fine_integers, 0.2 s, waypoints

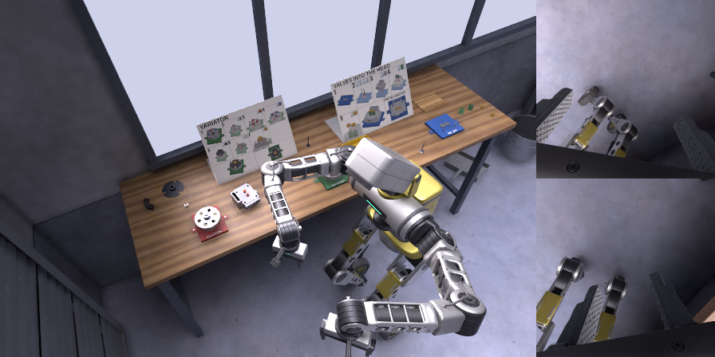R 430 -43 135, 0 0 -100, 61 -79 0, 52. L 471 308 285, 0 0 -100, 61 -80 0, 110. Base. Camera 722 517 1371, -26 -59 -77, -86 50 -9
42982,-4347,13500,-29723,-10150,52,5158,47146,30756,28549,-29762,-10031,18,11000,0,0,0

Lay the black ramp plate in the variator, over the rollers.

42974,-4320,13505,-29725,-10152,55,5158,47138,30787,28536,-29764,-10031,24,11000,6219,14,-77
